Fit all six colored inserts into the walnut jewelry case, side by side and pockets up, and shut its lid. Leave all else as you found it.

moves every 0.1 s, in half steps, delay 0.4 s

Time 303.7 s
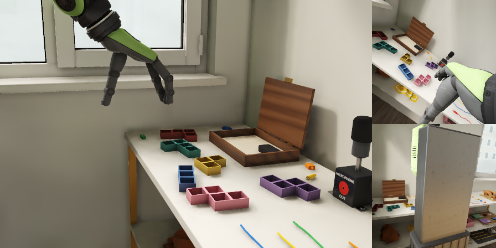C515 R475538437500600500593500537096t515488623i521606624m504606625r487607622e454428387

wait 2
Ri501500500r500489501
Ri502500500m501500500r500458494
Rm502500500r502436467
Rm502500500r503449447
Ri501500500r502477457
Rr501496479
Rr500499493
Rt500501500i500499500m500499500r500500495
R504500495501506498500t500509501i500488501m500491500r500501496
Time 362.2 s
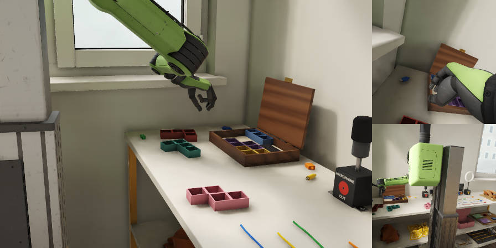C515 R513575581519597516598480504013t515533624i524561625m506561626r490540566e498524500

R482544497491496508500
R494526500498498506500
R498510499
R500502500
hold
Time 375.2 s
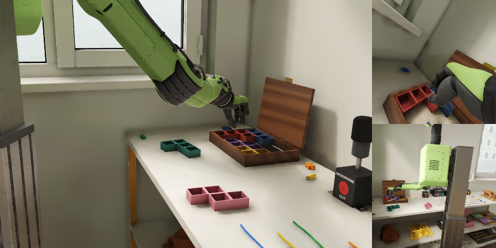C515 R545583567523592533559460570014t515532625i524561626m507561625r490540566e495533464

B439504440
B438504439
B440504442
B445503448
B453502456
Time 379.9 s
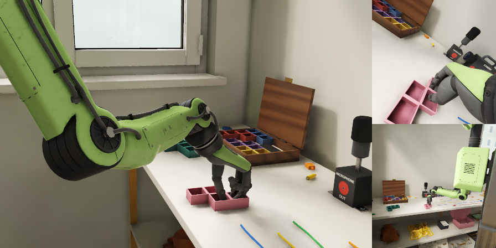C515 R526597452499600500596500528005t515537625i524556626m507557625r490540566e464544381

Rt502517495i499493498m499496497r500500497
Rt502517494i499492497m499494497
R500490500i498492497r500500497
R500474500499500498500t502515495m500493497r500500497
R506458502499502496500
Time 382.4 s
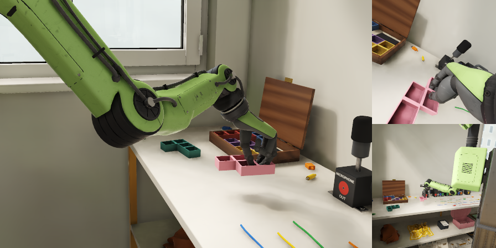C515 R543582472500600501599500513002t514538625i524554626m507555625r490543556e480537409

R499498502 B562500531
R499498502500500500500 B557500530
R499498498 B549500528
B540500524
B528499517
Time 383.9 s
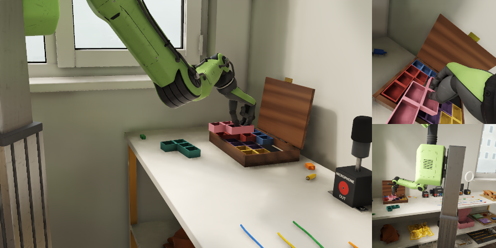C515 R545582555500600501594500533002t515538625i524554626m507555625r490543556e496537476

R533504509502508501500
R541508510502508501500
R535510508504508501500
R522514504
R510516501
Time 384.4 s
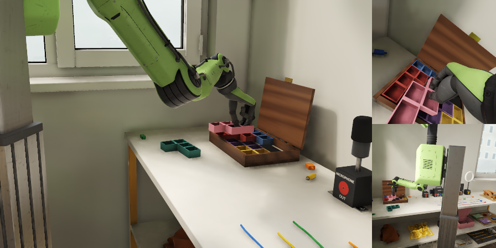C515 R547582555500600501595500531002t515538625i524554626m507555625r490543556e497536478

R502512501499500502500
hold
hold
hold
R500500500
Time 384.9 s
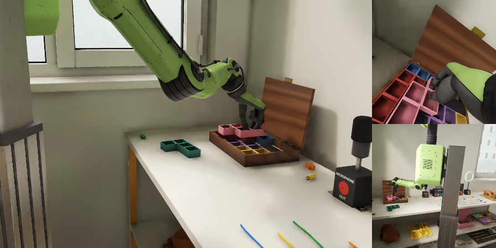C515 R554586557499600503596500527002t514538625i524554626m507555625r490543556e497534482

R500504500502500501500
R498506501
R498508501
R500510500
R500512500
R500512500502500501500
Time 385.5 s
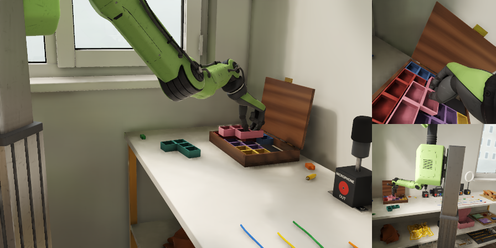C515 R554587557498600503596501527002t514538625i524554626m507555625r490543556e497534482

R500510500
R500510500
R498510501499500502500
R498510501
R498510501
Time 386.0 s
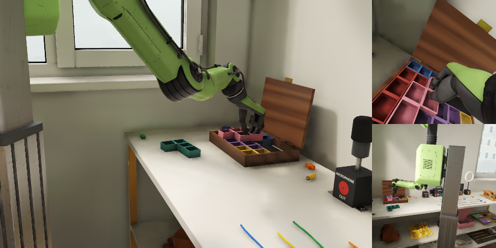C515 R554590557498600504596501527002t514538625i524554626m507555625r490543556e497535482

R498512501
R498512501502500501500
R498510501
R498506499
R500504500
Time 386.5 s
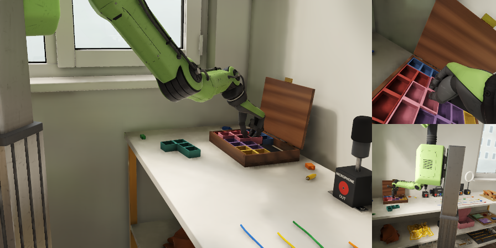C515 R554593557496600504596502527002t514538625i524554626m507555625r490543556e496535483

R500502500
hold
hold
hold
Rt502512496i499494498m499494497
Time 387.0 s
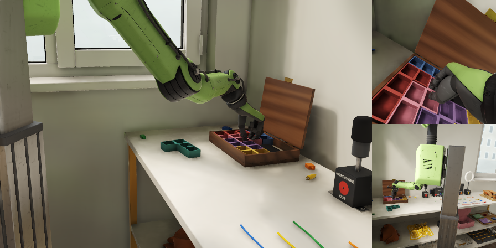C515 R553595558496600505596502527002t514538625i524554626m507555625r490543556e496535484

Rt501505499i500498499m500498499
Rt500499500i500501500m500501500
Rt500498500i500502500m500502500
Rt500497500i499503500m500503500
Rt500496500i500504500m500504500
R499500502500500500500i500505500m500504500r500498504
Rm500502500r500499505
Rr500499505
Rt501500499r500499506
R500496500r500499505
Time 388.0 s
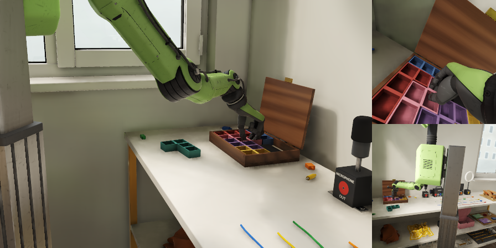C515 R553595558496600505596503527010t514534625i524559626m507560625r490543556e496535484

R498480499499500498500i500499500
R499458496r500500502
R509438478500508492500
R520430452503514488500
R530440425506522485500
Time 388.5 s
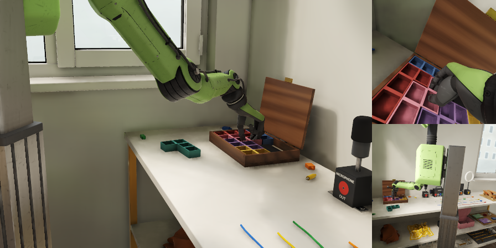C515 R553594558496600505596502527013t515533624i524561626m507561625r490540565e496535483

R534456410508528486500
R534464404508532486500
R534466404511532484500
R531464407513532483500
R527460412513530483500
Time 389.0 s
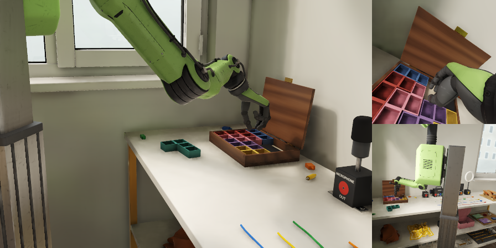C515 R558579546507599508599492515013t515533624i524560626m507561625r490540566e503533466

R523458419514528481500
R520456425516528480500
R515452434516526480500
R508450442518524480500
R500454458518518482500
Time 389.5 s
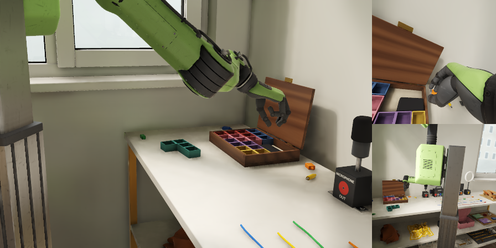C515 R567569521525596514596477485013t515533624i524560626m507561625r490540566e514520444

R493462473515512485500
R494478486509506492500
hold
R500500500
hold
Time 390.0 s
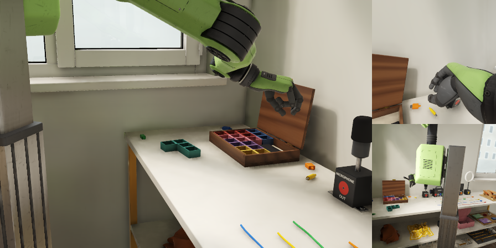C515 R570556506545586522585465462013t515533624i524560626m507561625r490540566e522501435

hold
B498500505
B495500516
B491500530
R498498501 B487500543
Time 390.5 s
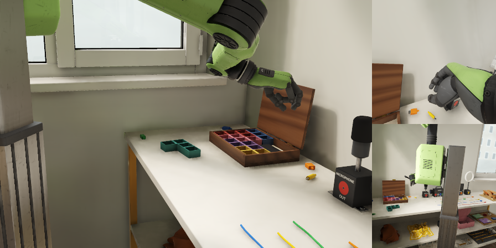C515 R570554505548585523584464459013t515533624i524560626m507561625r490540566e523500434

B484499553
R498498501 B482499562
B480499568
B478498573
B476498577
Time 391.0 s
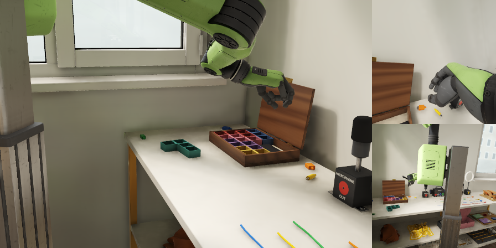C515 R563554518545585528588464468013t515533624i524560626m507561625r490540566e523500444

B476498577
R500498500 B477498574
B479498571
B480499565
B483499557
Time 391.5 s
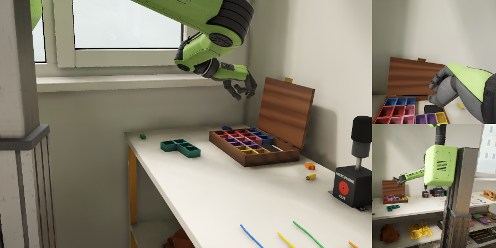C515 R538554547536585539593464492013t515533624i524560626m507561625r490540566e520500465

B485499548
R501500498 B489499538
B493499525
B497500512
R502502501
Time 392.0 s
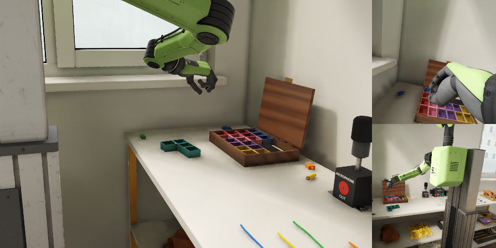C515 R511554567526585547592464515013t515533624i524560626m507561625r490540566e512500482

R502502499500500500500
hold
hold
R497520489490500499500
R494544477479498500500
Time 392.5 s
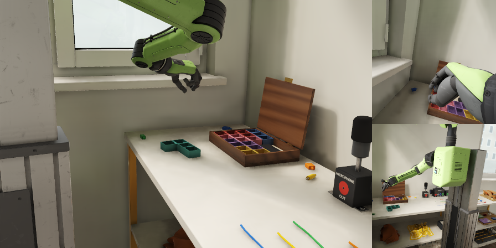C515 R503554570523585548591464521013t515533624i524560626m507561625r490540566e511500485

R487560467471496500500
R480564461465494500500
R470568458463490500500
R466570461464488502500
R464576465465488506500
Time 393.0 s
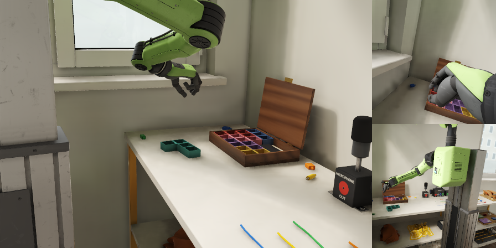C515 R502561567523589540591466525013t515533624i524560626m507561625r490540566e509507482

R465580469470490510500
R476570481481492509500
R490554493490496507500
R496532499494498505500
hold
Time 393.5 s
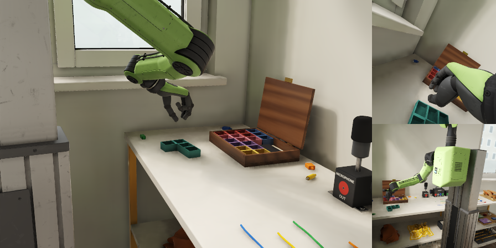C515 R494580555518598510588480543013t515533624i524560626m507561625r490540566e499523476

hold
hold
R500500500
R500504500
R501518498499502502500
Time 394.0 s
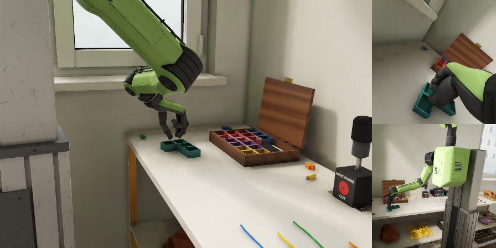C515 R492590553513599503588487547013t515533624i524560626m507561625r490540566e496527475

R500530500496502505500
R500532500
R500524500499500504500
R500512500
R500504500
hold
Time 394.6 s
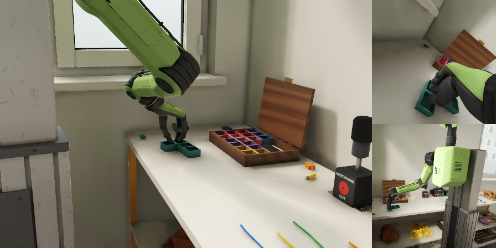C515 R492595553510599501588491546013t515533624i524560626m507561625r490540566e493530475

Rt500503500i500495499m500496500
Rt500504500i500494499m500495500
Ri500494500
Rt500504500i500496500m500495500
Rt500499500i500501500m500495500
Rm500495500
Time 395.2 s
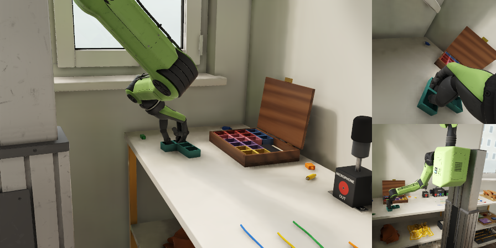C515 R492597553509600501588491546009t515534624i524558625m507559625r490540566e493530474

Rt500505498i499497499m499499499
Rt501513496i499493498m499498497r500500497
Rt501517495i498491498m499496497
Rt501514496r500500497
Rm499494497r500500497
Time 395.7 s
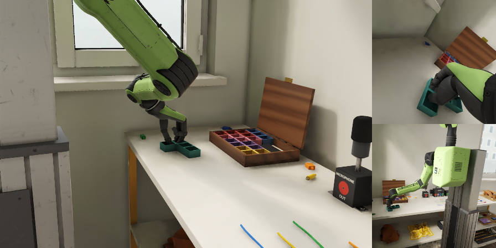C515 R492597553509600501588491546006t515534624i524556625m507553626r490540566e493530474

Rm499493497r500500497
Rr500500497
R500498500
R498480499501500496500t502513495m500494497r500501497
R498460501502500494500
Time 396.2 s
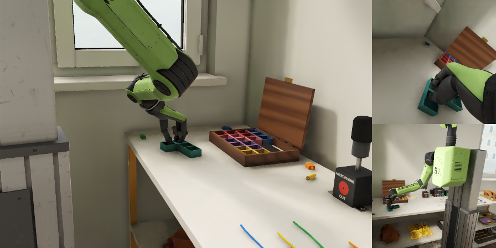C515 R492597553509600501588491546002t515537624i524553626m506555625r490541562e493530474

R500448523502502492500
R501444546502504492500r500501498
R502458573501508498500
R502476588499510504500
R499484581498508506500
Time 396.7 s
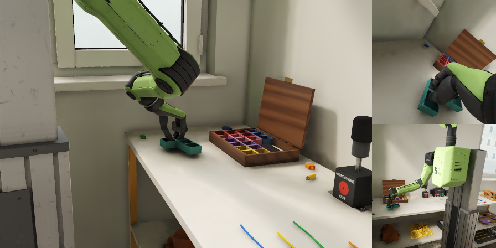C515 R492591554512599502588488546002t515537624i523553626m506554625r490541558e494528476

R497484562498506506500
R499488533
hold
hold
hold
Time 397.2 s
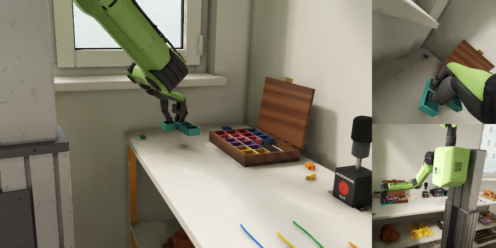C515 R492583573511599501591489540002t515537624i523553626m506554625r490542556e484530492

hold
hold
B500500496
B502500484
Rt502513496i498492497r500501500 B504500467
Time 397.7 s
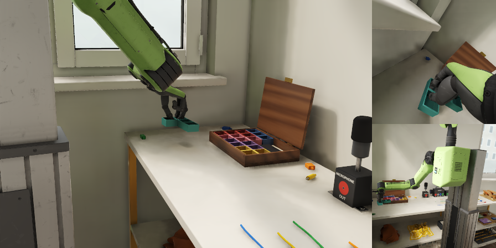C515 R492582576510599501592490539002t515537624i523553626m506554625r490542556e484530494

R502502499 B505500451
B506500440
B507500433
B508500431
B508500434
B507500442
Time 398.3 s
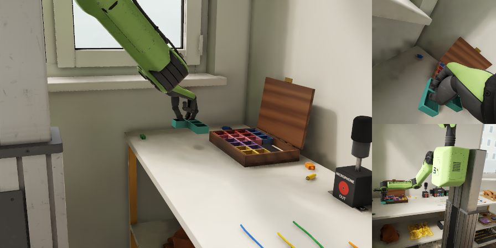C515 R507582567511599500595490529002t515537624i523553626m506554625r490543556e491530484

B505500454
B503500470
R498496499 B501500487
R498496501
R498498501
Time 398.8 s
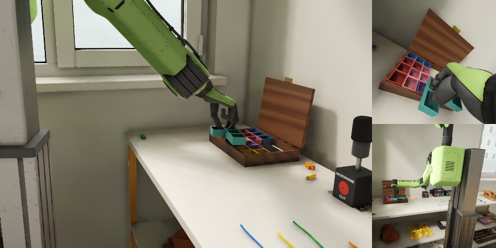C515 R536583543510599497599490505002t515537624i523553626m506554625r490543556e501530467

hold
hold
hold
R518500511500494500500
R538500526499488498500
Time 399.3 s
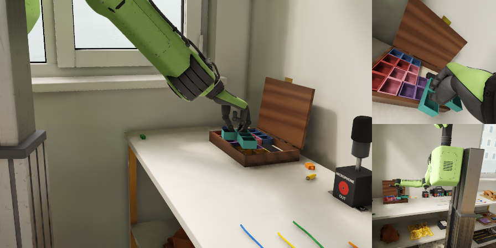C515 R540582538510599497600490502002t515537624i523553626m506554625r490543556e502530465

R558496538499484496500
R569492541499480496500
R578488539500478494500
R580490534500478492500
R566502523500480494500
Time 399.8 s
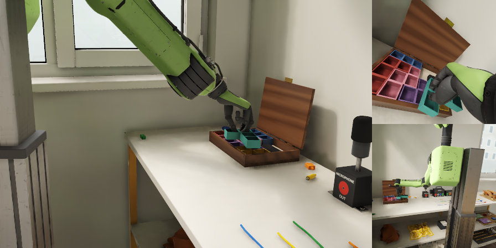C515 R545582542511599497599489507002t515537624i523553626m506554625r490543556e503528469

R546516515501486498500
R525522507502492501500
R508522500502496501500
R501514498
R501506498
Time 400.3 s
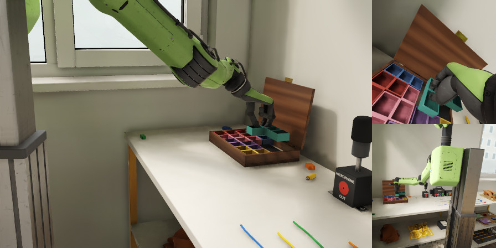C515 R565582551516599498596485526002t515537624i523553626m506554625r490543556e504523478

hold
R500498500500500500500
hold
R500498500
hold
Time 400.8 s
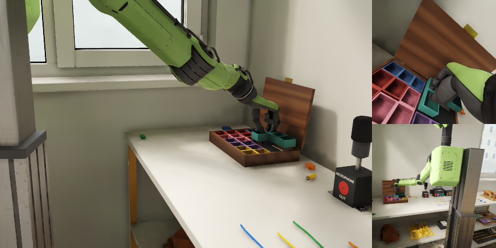C515 R567586551515599500595486528002t515537624i523553626m506554625r490543556e503524480

R500500500t502512496i498491496
R502502501
R502506501502500501500
R500508500
R499508498
R500506500499500502500
R500508500
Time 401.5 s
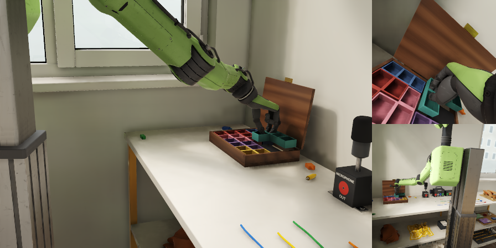C515 R567587551515599500595486528002t514537624i523552625m506554625r490543556e503524480

R500508500
R501508498502500501500
R500508500
R498510499499500502500
R498512499499500502500t503514495i499493497m500496498
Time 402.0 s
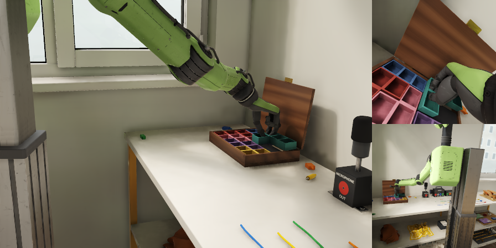C515 R567589551513599501595487528002t514536624i523552625m506554625r490543556e502524481

R501512498
R501512498501500502500
R500500500500500500500
hold
hold
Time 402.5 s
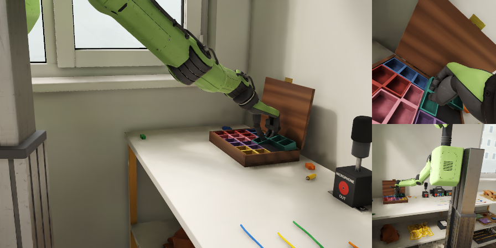C515 R567591551512599501595488528002t514535624i523552625m506553624r490543556e502524482

hold
hold
hold
R500502500498502501500
R501506502493502504500
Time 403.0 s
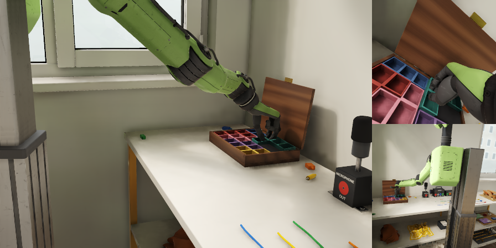C515 R567592551512599502595488528002t515536624i523552625m506554625r490543556e502524482

R503508505490500507500
R501508504492500506500
R502508501
R501508498499500502500
R501506498t501513496
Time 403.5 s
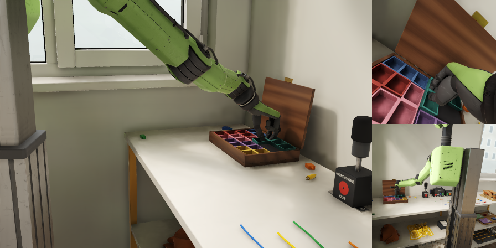C515 R567592551510600498596491528002t515536624i523552625m506554625r490543556e500522487

hold
R500502500
hold
hold
Rt501507498i499496498m500498499
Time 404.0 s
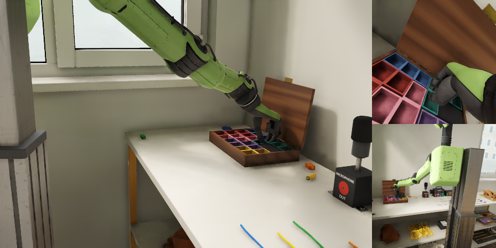C515 R567594551507600496596494528002t515536624i523552625m506554625r490543556e500520490

Rt500501500i500499500m500499500
Rt500499500i500501500m500501500
Rt500497500i500503500m500503500
Rt500496500i500504500m500504500
hold
Rt500499500i500504500m500504500r500499503
Rt501501500i500504500r500499505
R500492500r500499505
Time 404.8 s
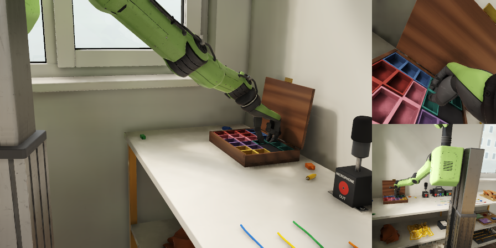C515 R567595551507600496596495528007t514534624i523555625m506556625r490543556e500520490

R499480502497500497500r500499505
R500466492496502493500r500499505
R504454472497510489500r500498504
R514454446500518485500
R526466424503524484500
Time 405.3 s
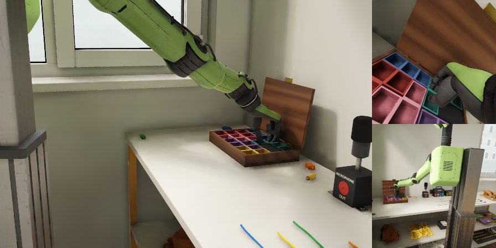C515 R567594551507600495596494528013t515532624i524560625m506560625r490542561e500521489

R536474411507526481500
R545474411510526480500
R548466414511522476500
R548454420514520475500
R544444427514516473500
